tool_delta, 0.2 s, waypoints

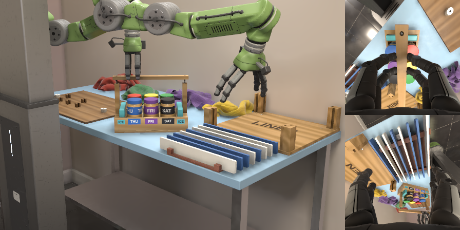R 210 311 1347, -16 94 31, -89 0 -46, 126, tips 18 -74 147, 18 74 147, -18 74 147, -18 -74 147. L -151 324 1702, 0 100 0, -2 0 100, 17, tips 18 14 146, 18 -18 146, -18 -18 146, -18 15 146. Base. Camera 532, 0 27 96, 100 0 0

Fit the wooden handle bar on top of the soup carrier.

R500500501i500500500m500500500r500500500 L500500514500500500485t500482492i500526488m500527488r500476489 B500500500
